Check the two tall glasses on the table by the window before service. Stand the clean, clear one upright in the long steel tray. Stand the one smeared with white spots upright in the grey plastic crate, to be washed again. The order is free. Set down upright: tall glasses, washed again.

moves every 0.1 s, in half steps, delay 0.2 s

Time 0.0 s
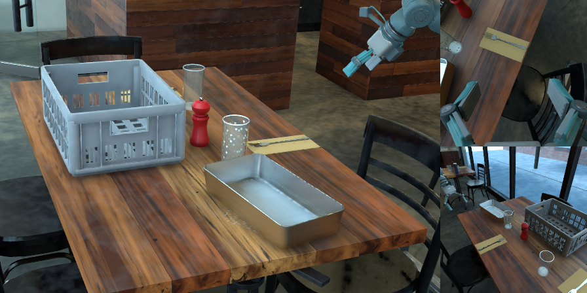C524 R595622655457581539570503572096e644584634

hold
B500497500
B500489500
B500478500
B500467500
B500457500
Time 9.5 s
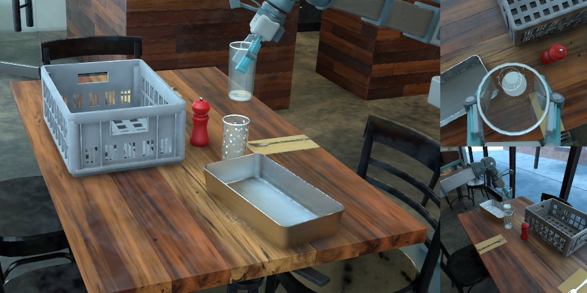C524 R519617638452588496492500600062e568573653

R536544377498482500500
R535552380498482498500
R535554382498484498500
R534558384500484500500
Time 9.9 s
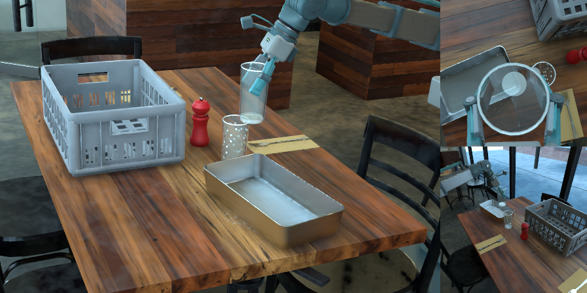C524 R526624617453588491481500598062e573579636

R534558384500484500500
R535556388500484500500
R532554393500486500500
R526544412500490500500
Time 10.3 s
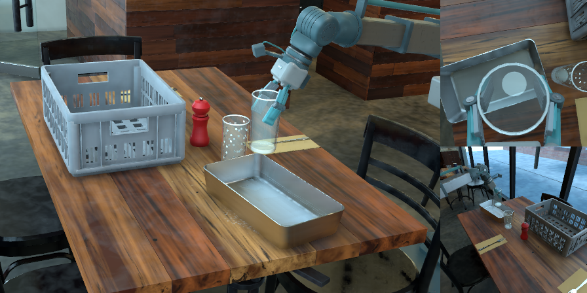C524 R531634596454588487472500596062e577587621

R520532434500492500500
R512516462
R507506484
hold
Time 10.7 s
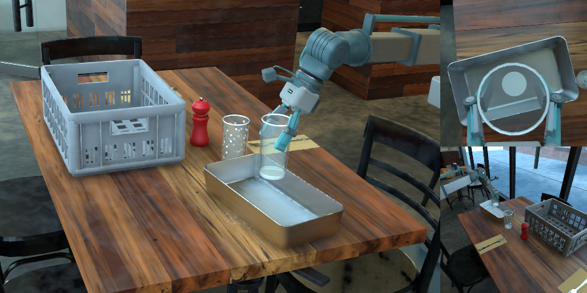C524 R536642582455588484466499594062e580595608

hold
hold
R500522500
R500548500
R500576500
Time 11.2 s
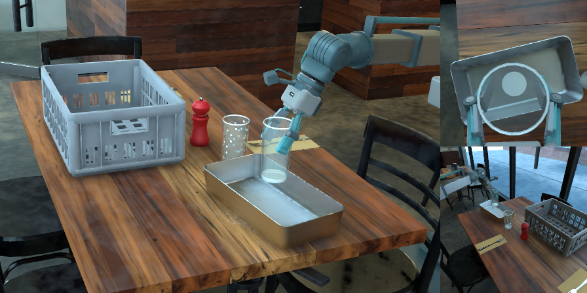C524 R536642581455588484465500594062e581595606

R500586500
R500580500
R500564500
R502546502
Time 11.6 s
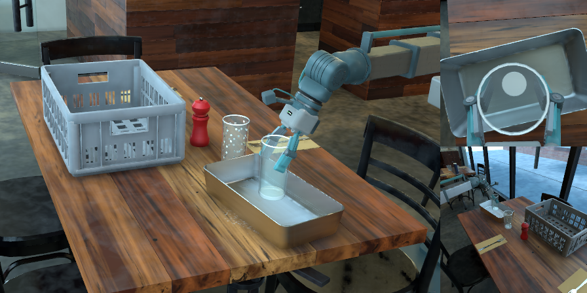C524 R536655580455588484465499594062e581605606

R502528502
R502516500
R500506500
hold
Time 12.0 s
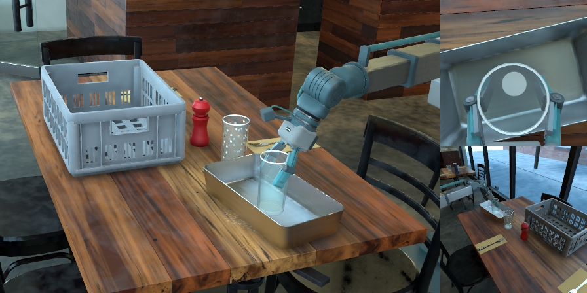C524 R536663581455588484465500594062e581613606

hold
R500504500500500500534
R500502500
hold
R500494500
R505476503
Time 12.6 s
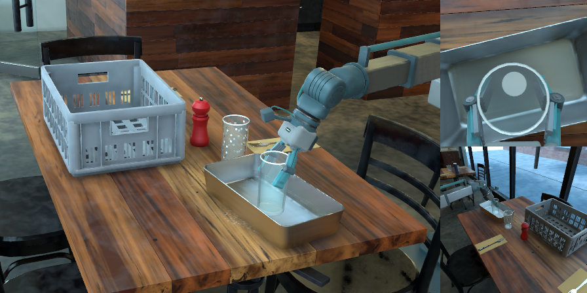C524 R536663581455588484465500594064e581614606

R509454504
R515424511
R515404523
R504412554500506500500
